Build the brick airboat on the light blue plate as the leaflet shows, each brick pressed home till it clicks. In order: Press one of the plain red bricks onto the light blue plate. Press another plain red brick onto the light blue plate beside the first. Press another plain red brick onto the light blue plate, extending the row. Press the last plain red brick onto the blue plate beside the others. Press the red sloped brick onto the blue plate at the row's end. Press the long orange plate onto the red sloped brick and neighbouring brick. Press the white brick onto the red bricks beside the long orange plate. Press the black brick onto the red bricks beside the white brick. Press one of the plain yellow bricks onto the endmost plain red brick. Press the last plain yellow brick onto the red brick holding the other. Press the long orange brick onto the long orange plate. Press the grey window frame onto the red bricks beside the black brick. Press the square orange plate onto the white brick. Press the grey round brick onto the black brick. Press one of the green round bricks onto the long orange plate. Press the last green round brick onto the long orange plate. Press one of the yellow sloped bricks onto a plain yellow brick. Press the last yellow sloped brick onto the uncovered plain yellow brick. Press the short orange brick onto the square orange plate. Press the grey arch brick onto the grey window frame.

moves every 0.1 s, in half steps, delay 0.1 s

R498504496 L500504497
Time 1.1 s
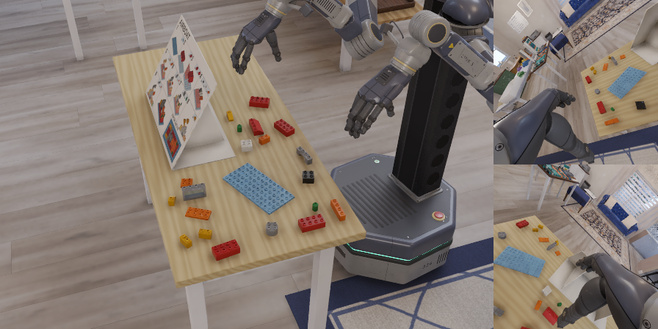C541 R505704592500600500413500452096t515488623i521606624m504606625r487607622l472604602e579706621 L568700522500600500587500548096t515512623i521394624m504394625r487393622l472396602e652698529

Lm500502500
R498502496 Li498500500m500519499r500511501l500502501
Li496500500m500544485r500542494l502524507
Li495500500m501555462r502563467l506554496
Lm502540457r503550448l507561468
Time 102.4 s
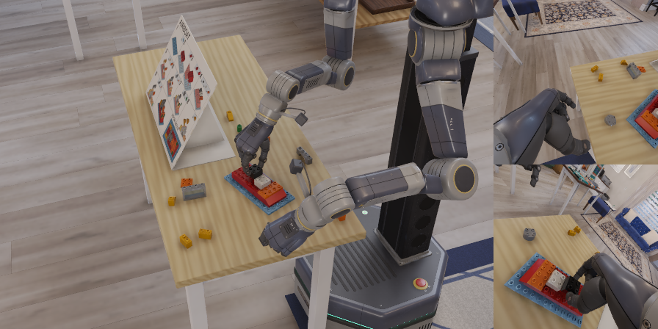C541 R500761549500600499424499435015t515526624i515567625m507545562r490542556l478542551e565733623 L516747478507582556588469535047t515496624i515411625m506457574r490460566l479461560e609716481

R504512497
R505506496
R506504494
R505506496
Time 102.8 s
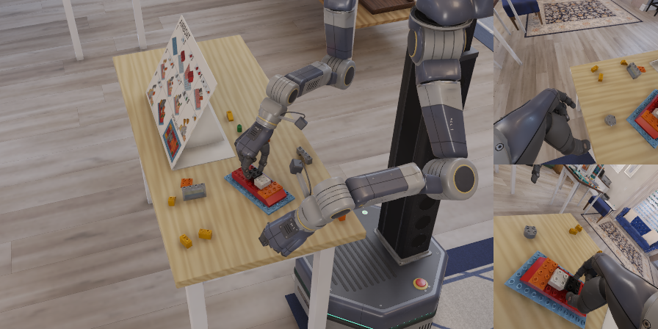C541 R501763548500600499424499435015t515526624i515567625m507545562r490542556l478542551e565733623 L516747478507582556588469535047t515496624i515411625m506457574r490460566l479461560e609716481

R504508497
hold
R503510499
hold
hold
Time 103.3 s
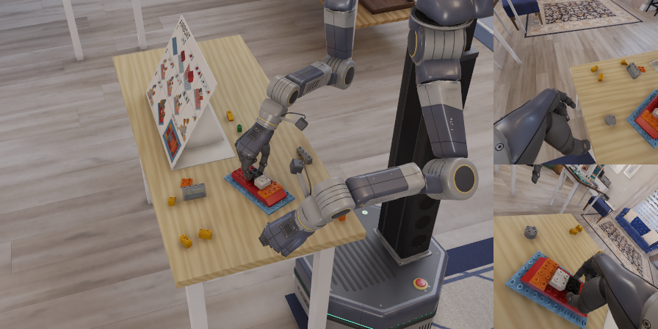C541 R501763548500600498424499435015t515526624i515567625m507545562r490542556l478542551e565733624 L516747478507582556588469535047t515496624i515411625m506457574r490460566l479461560e609716481

R504514497t502521494i504479493
R504518497t502524492i504476491
R503520499t502525492i504476491
R503522499t502527491i504475491
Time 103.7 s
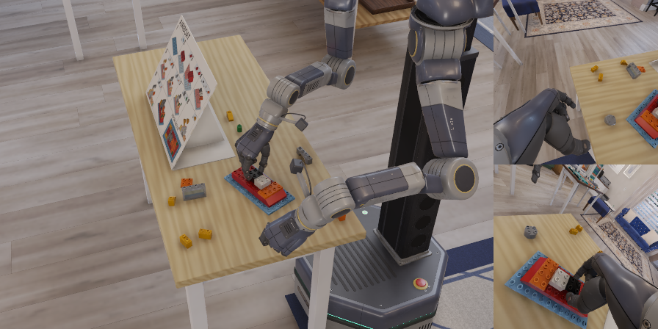C541 R501764548500600498424499435015t515526624i515566625m507545562r490542556l478542551e565733624 L516747478507582556588469535047t515496624i515411625m506457574r490460566l479461560e609716481

hold
Rt503527491
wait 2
R503514499t501514497i502487497 L479508505486494501500t500492500i500508500
R503510499t499500500i500499500 L458512514471488502500t500488500i500511500
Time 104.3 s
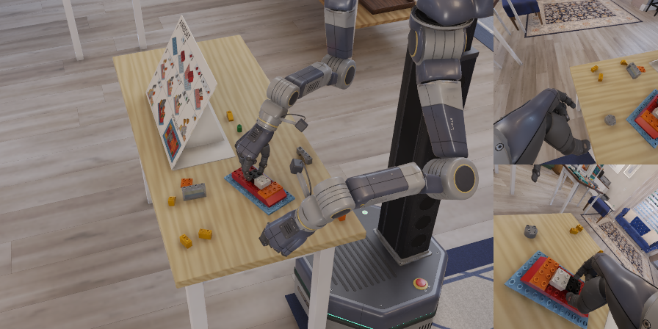C541 R501764548500600498424499435015t515526624i515566625m507545562r490542556l478542551e565733624 L516748478506583555588469536047t515496624i515411626m506457574r490460566l479461560e608717482

R503508499t500498500i500501500 L452512521461484504500t500489500i500511500
R503504499t500498500i500502500 L452510521455482503500t500490500i500512500
Rt500497500i500503500 L454510521452482501500t500491500i500511500
R505496498i500503500 L452512521453482499500t500492500i500506500
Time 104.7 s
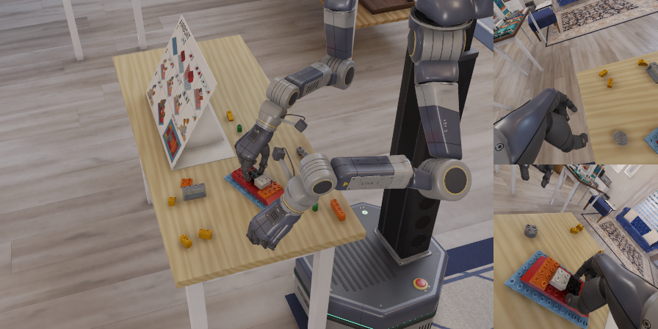C541 R501764548500600499424499435019t515523624i515569625m507545562r490542556l478542551e565733624 L505750481500596528583485554025t515482624i515426626m506457574r490460566l479461560e604719484

R504476502 L439514524460484498500t500499499i500505499
R502458513t500498500i500502500m500499505r500498503l500499503 L425518525468486496500t501490498i502513497m500500498r500500498l500500498e389476490
R499458543496498500500r500497503l500499504 L416522525480492498500t500499500i500503500m500499500r500500501l500501500e381466492
R500470575490496497500m500500506r500499506l500499502 L409524525t501492499i501506499m500500499r500500499l500500499
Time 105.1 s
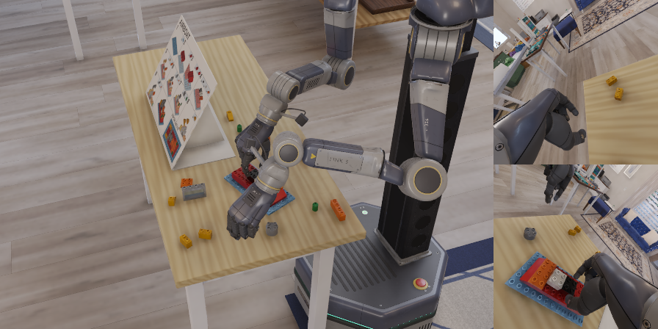C541 R501758551500600498424499435022t514521624i515572625m507544565r490541558l478541553e566733626 L490753486500600501577499564011t515473623i516437624m506457573r490460565l479461559e587715483

R501478594487496495500t501500500m499500506r500500504l501498503 L408524527t500502501i499494501m500500501r500500501l500500501
R501484598486494497500t501500500i501501500m499500505r500500503l501498503 L409522528i499495501m500500501
R501488598484494496500i500501500m500500502r500500502l501499503e553484566 L416522525
R499488598483494493500m500500502r500500502e550484550 L423522519
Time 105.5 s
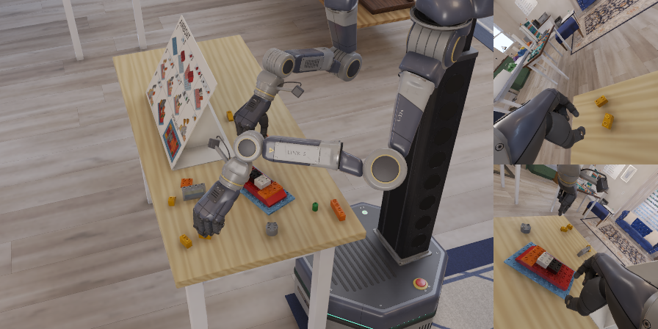C541 R500753572503599488426494433023t515520624i515573625m506544572r490540563l479539557e575731640 L469758492500600499576500565014t515474624i515433625m506456574r490460566l479461559e567709487

R499488598483492493500r500500502l500500502 L441522516t500501500
R501488598483492493500r500500502 L460520510
R502488597483492493500m500500501 L483514502
R503490595485494494500m500500501l501500501
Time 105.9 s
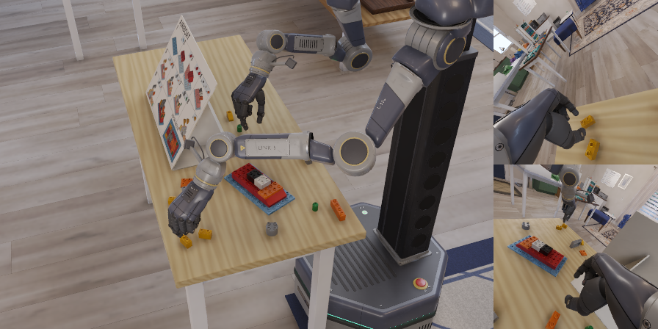C541 R499750594508596475430488430023t515520624i515574625m506544573r490540565l478539559e583729644 L457762496500600499576500565015t515475624i515432626m506456574r490460566l479461559e557705492

R504492589488494493500 L502502496
R504494580489494494500
R504502559493496496500
R507510538497496496500
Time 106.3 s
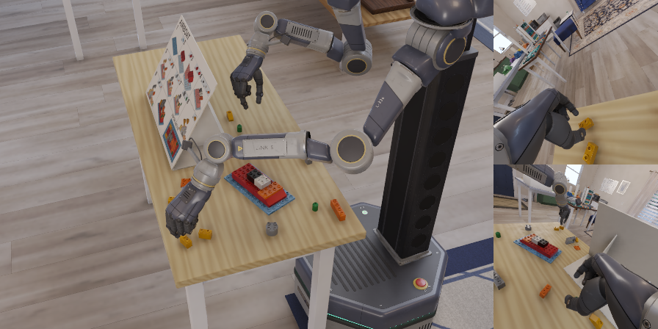C541 R499747613513593466432483429023t515520624i515574625m506544574r490540566l479539559e580731637 L457762496500600500576500565016t515475624i515432626m506456574r490460566l479461559e557705492

R510510515499498497500
hold
R510506494
hold
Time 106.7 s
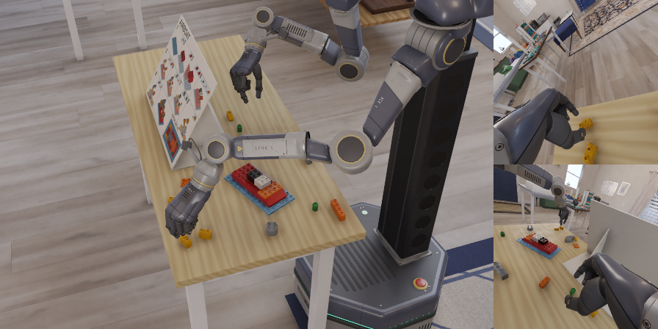C541 R499748617515592465433483428023t515520624i515574625m506544574r490540566l479539559e578732634 L457762496500600500576500565016t515475624i515432626m506456574r490460566l479461559e557705492

hold
hold
L504518497
L503534495
L502538496
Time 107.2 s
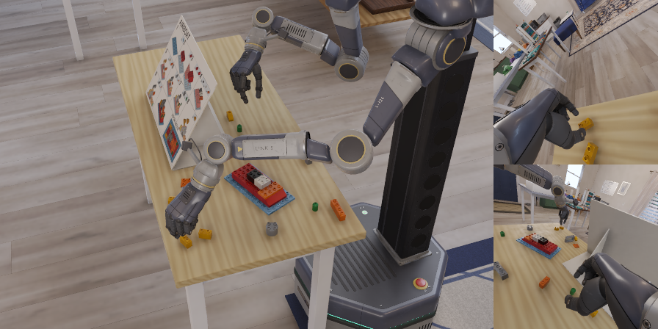C541 R499748617515592465433483428023t515520624i515574625m506544574r490540566l479539559e578732634 L457765496500600500576500565016t515475624i515432626m506456574r490460566l479461559e557706493

L503532499502498501500
L504520500
hold
hold
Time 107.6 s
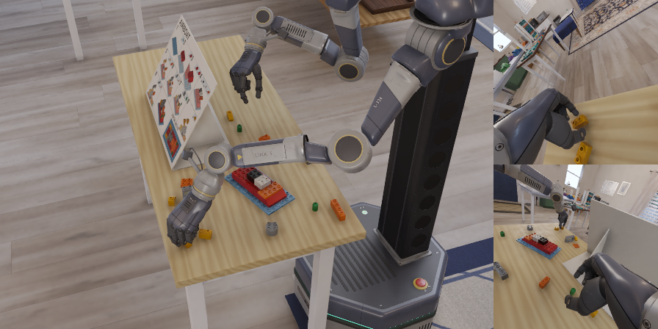C541 R499748617515592465433483428023t515520624i515574625m506544574r490540566l479539559e578732634 L457770496500600500576500565016t515475624i515432626m506456574r490460566l479461559e557706494

hold
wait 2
L504498497
hold
hold
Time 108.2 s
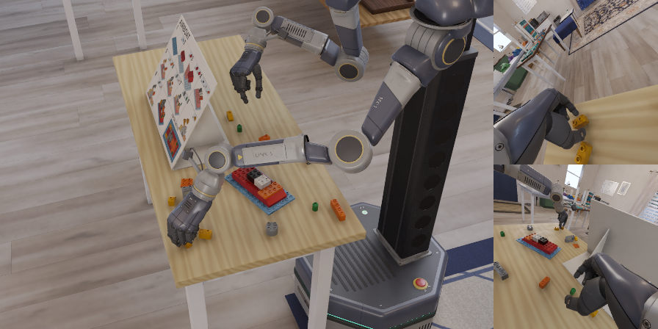C541 R499748617515592465433483428023t515520624i515574625m506544574r490540566l479539559e578732634 L457770496500600500576500565016t515475624i515432626m506456574r490460566l479461559e557706494

L503502499
hold
Lt500495500i500506500
L502502501
Li501506500
Lt500496500i501506500
Li501506500
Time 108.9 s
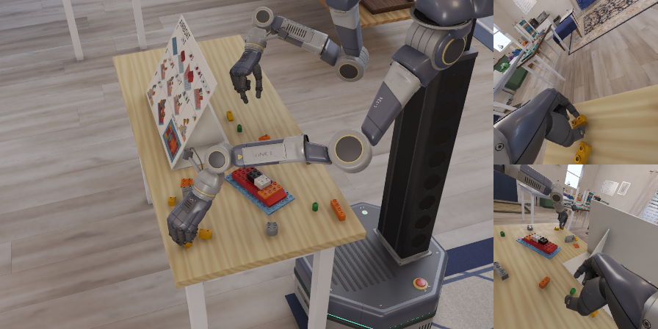C541 R499748617515592465433483428023t515520624i515574625m506544574r490540566l479539559e578732634 L457770496500600500576500565008t515470624i516438626m506456574r490460566l479461559e557706494

Lt500497500
Lt500497499i500505498
Lt501490497i502511496m500500498r500500498l500500498
Lt502483494i503517493m500500497r500500497l501500497
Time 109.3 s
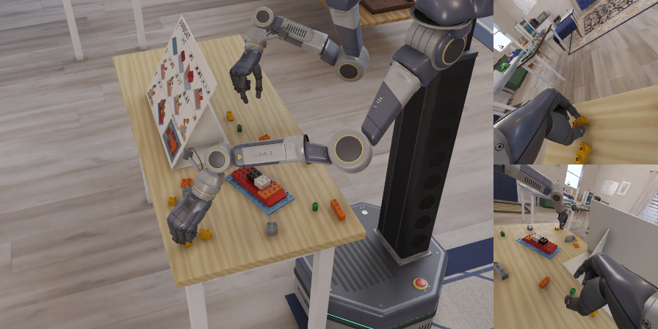C541 R499748617515592465433483428023t515520624i515574625m506544574r490540566l479539559e578732634 L457770496499600500576500565005t515469624i516442626m506456574r490460566l479461559e557706494

Lt502481494i503517493m500500497r500500497
L504488497i502518493m500500497r500500497l501499497
L503464499m500500497r500500497e478478499
L510442510m500500497r500500497l500500498e482478495
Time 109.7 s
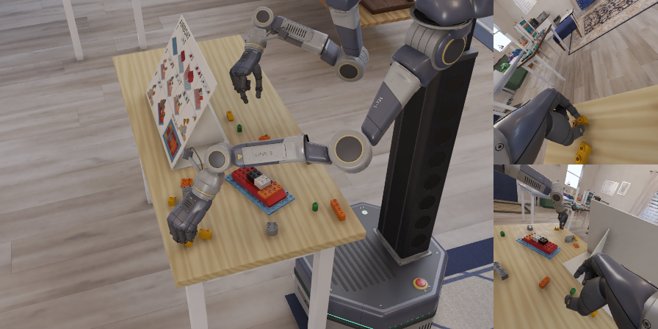C541 R499748617515592465433483428023t515520624i515574625m506544574r490540566l479539559e578732634 L457768496500600500576500565003t515467624i516442625m506456570r490460562l479460556e557705492

L526432532m500500497r500500497l500500498
L542444557501502498500
L555470578m500500497r500499497l500499498
L563490589
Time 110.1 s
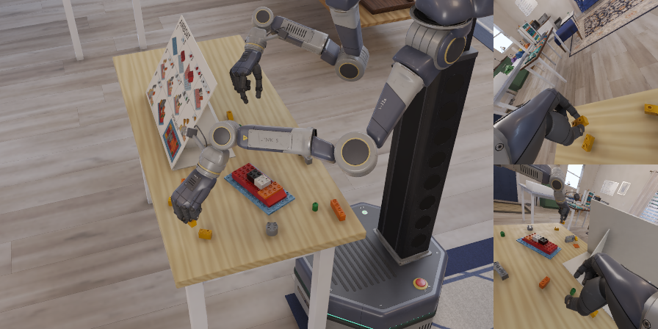C541 R499748617515592465433483428023t515520624i515574625m506544574r490540566l479539559e578731634 L463755505500600500576500565003t515467624i516443625m506456567r490460559l479460553e561708491

L564500592m500500497l500499498e491516529
L565504593e484512533
L566506591m500499498r500499499l500499499
L564504592
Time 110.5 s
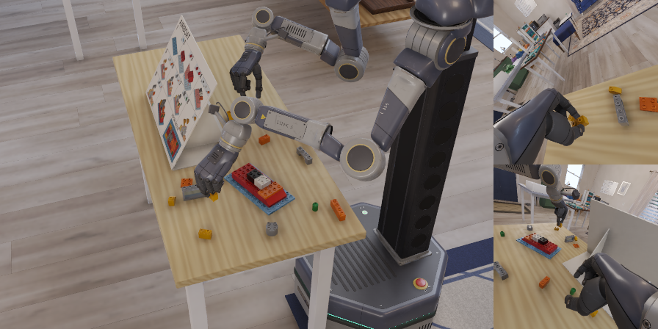C541 R499748617515592465432483428023t515520624i515574625m506544574r490540566l479539559e578732634 L476754526500600500576500565003t515467624i516443625m507456564r490459557l478459551e565713494

L563504594
L553506591r499498499
L534512587e446488561
L516522566
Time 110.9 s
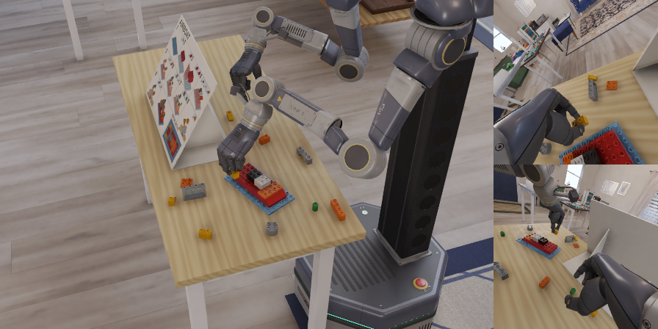C541 R499748617515592465433483428023t515520624i515574625m506544574r490540566l479539559e578732634 L488754547500600500576500565004t515467624i516443625m507455563r490457556l478458551e563716503

L505538532
L502540508500502500500
L504522497
hold
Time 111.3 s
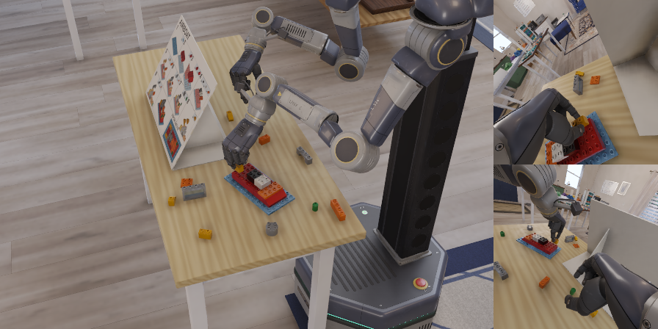C541 R499748617515592465433483428023t515520624i515574625m506544574r490540566l479539559e578732634 L489761554500600500577500564004t515467624i516443625m507455563r490457556l478458551e562717506

L503502495
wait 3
L504502493
hold
L503504495
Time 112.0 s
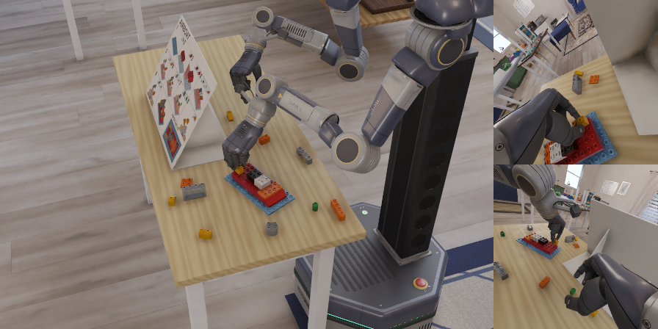C541 R499748617515592465433483428023t515520624i515574625m506544574r490540566l479539559e578732634 L489761554500600500577500564004t515467624i516443625m507455563r490457556l478458551e562717506

hold
hold
L501508494499496502500
L502512492501494503500
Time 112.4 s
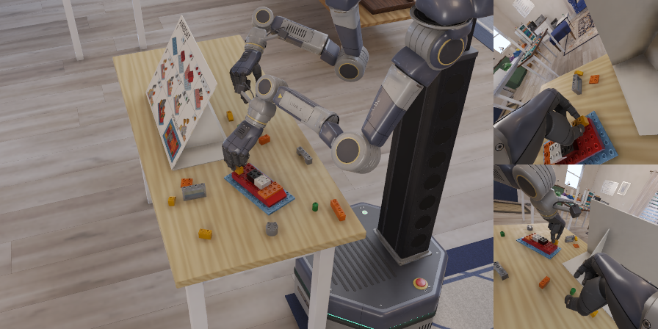C541 R499748617515592465433483428023t515520624i515574625m506544574r490540566l479539559e578732634 L488761554500600500577500564004t515467624i516443625m507455563r490457556l478458551e562717506

L504512493
L503508495
L502506496
L501504498
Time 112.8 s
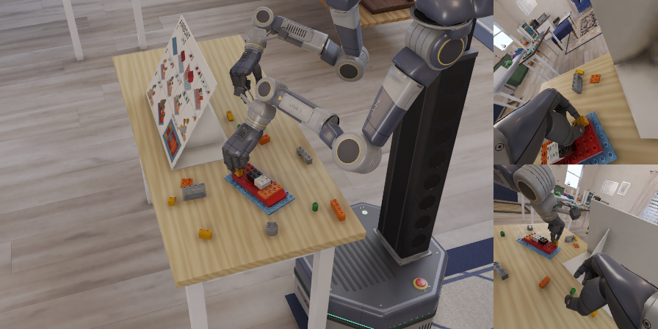C541 R499748617515592465433483428023t515520624i515574625m506544574r490540566l479539559e578732634 L488763553499600501575501566004t515467624i516443625m507455563r490457556l478458551e563718506

L502506496
L503508495
L506510494
L505514496
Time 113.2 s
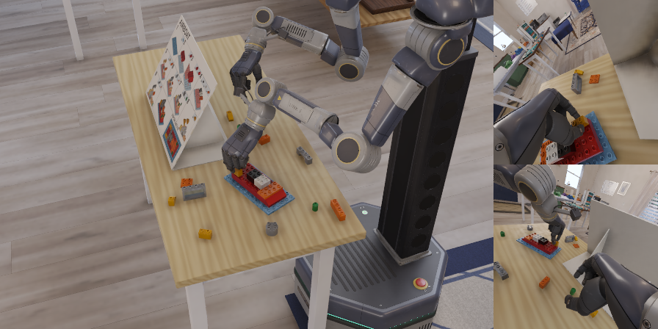C541 R499748617515592465433483428023t515520624i515574625m506544574r490540566l479539559e578732634 L488763554499600501575501566004t515467624i516443625m507455563r490457556l478458551e563718507

L503516495
L505516496
L505516496
hold
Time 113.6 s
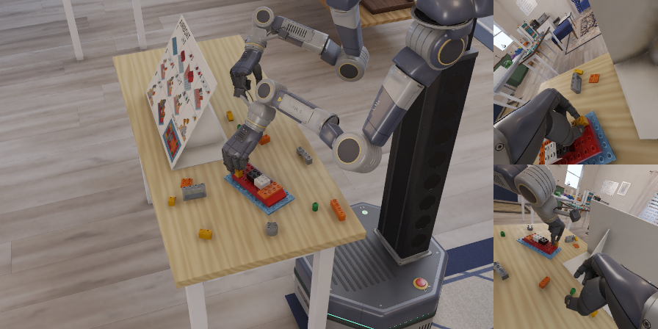C541 R499748617515592465433483428023t515520624i515574625m506544574r490540566l479539559e578732634 L488764554498600501575501566004t515467624i516443625m507455563r490457556l478458551e563718507

hold
L505512496t501491497i502509497
L505508496t501500500i500500501
L505506496t500501500i500499500
L505502496t500502500i499498499
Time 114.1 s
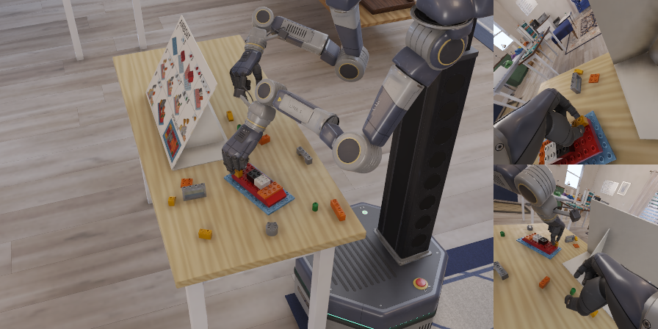C541 R499748617515592465433483428023t515520624i515574625m506544574r490540566l479539559e578732634 L488764554499600501575501566006t515469624i516441626m507455563r490457556l478458551e563718507

Lt500503500i499497499
L506496494t500507500i499490500m500500502r500501502l500501501
L505476491t500506500m500499504r501504503l501503503
L504458484500498500500t500502500i500494500m500500505r500501505l500501504e462476511
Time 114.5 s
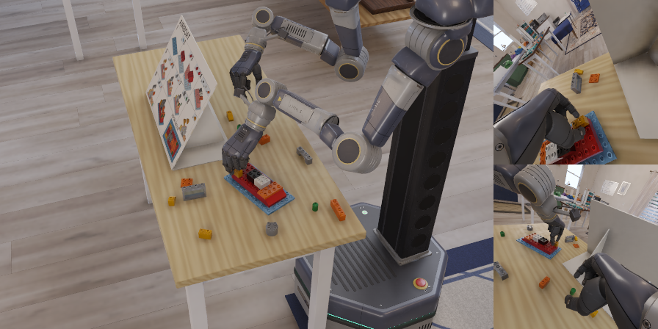C541 R499748617515592465433483428023t515520624i515574625m506544574r490540566l479539559e578732634 L488762553499600501575501566016t515475624i515433626m507455565r490459557l478459552e563718506

L501464453500488500500m500502508r500501504l500501503e469478499
L496482420498480499500t500499500m500503505r500499505l500499504e481484494
L482496404498472499500m500501504r500501505l501501504e479482497
L470500401500466500500m499500502l501501504
